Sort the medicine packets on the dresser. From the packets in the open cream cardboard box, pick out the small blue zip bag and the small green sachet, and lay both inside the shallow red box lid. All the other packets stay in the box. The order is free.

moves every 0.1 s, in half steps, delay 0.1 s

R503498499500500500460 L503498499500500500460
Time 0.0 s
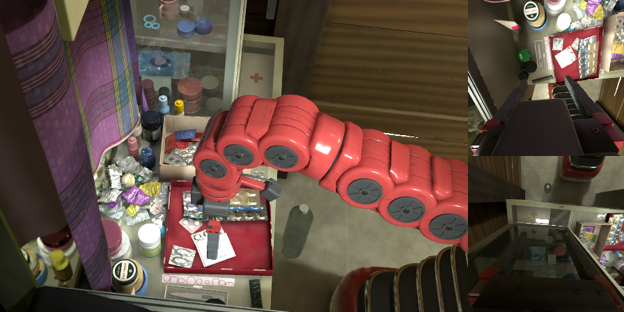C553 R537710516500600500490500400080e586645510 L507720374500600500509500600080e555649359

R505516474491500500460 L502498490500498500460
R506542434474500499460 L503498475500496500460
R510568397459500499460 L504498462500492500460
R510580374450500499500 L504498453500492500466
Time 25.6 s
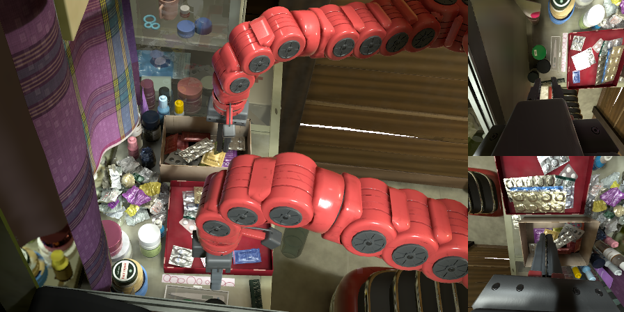C553 R512752444497600500401497510002e561678459 L508734358500600500499500600021e557662349

hold
hold
hold
hold
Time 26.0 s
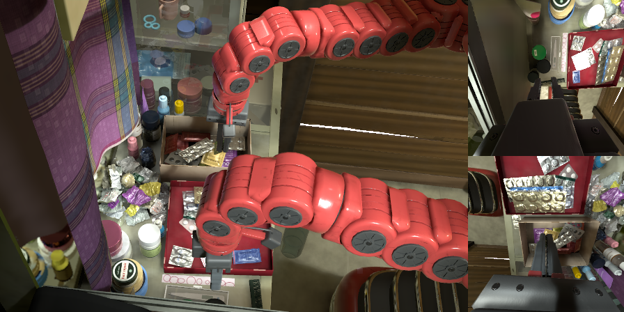C553 R512752444497600500401497510002e561678459 L508734358500600500499500600021e557662349

hold
hold
hold
hold
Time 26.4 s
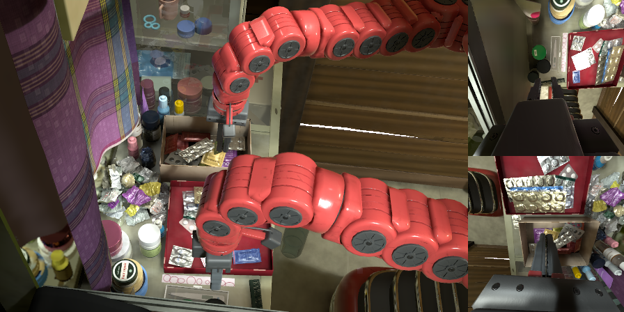C553 R512752444497600500401497510002e561678459 L508734358500600500499500600021e557662349

hold
R504498495
R515496472499498502500
R528494440498496504500
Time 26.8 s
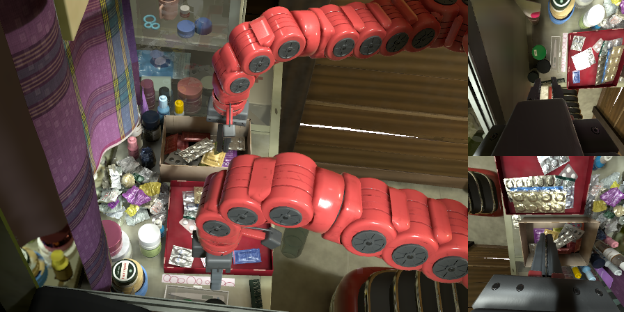C553 R512752443497600500401497510002e561678459 L508734358500600500499500600021e557662349

R537500405497494505500
R542512385497492507500
R540532375497492507500
R536550375496492509500
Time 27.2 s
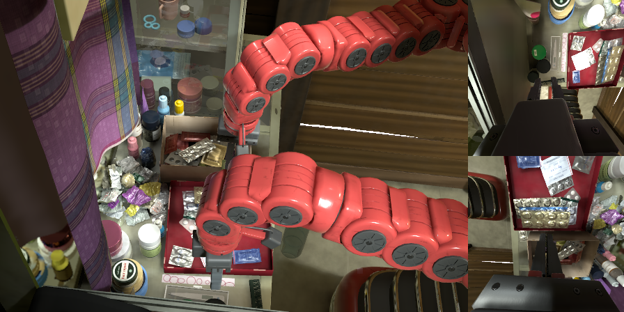C553 R517753429494600499400494507002e565679453 L508733358500600500499500600021e557662349

R532560378496492509500
R531566386497492507500e511530428
R532564402e506528439
R540564428497496501500
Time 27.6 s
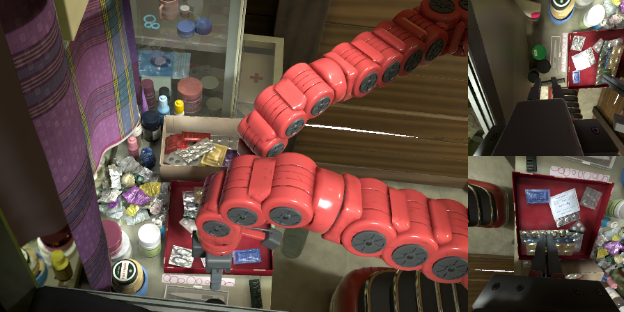C553 R522763409490599497400490503002e569684441 L508734358500600500499500600021e557662349

R544560457499498497500
R543550478500498496500
R531532495
hold
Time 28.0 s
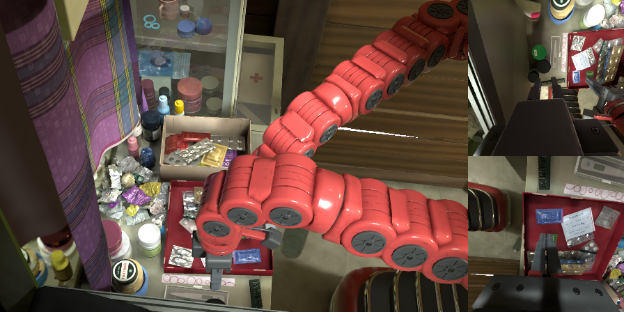C553 R529773401492600497400492501002e571688434 L508734358500600500499500600021e557662349

hold
hold
hold
hold
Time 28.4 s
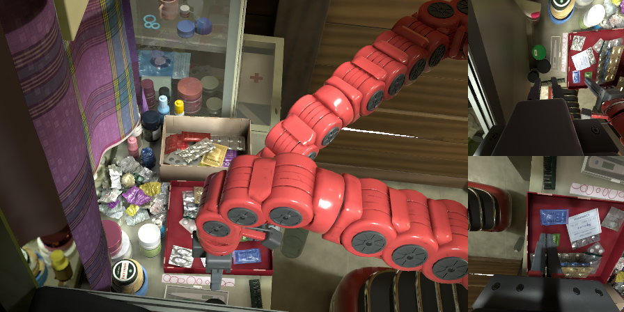C553 R530774401492600497400492501002e572689434 L508734358500600500499500600021e557662349

R502498501
hold
hold
R502496501
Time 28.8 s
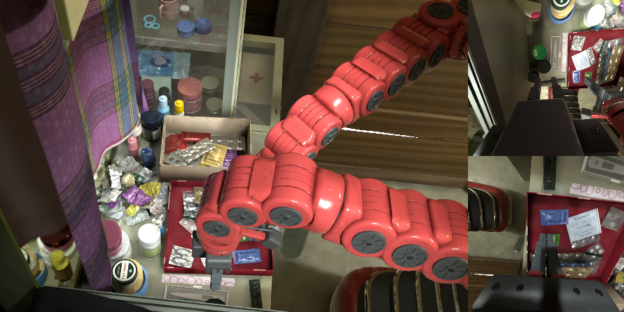C553 R530774401492600497400493501002e572689434 L508734358500600500499500600021e557662349

hold
hold
hold
hold
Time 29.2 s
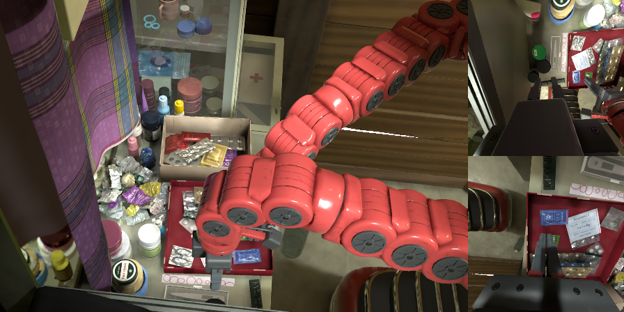C553 R530774401492600497400493501002e572689434 L508734358500600500499500600021e557662349

hold
hold
R501498503500500500531
hold
hold
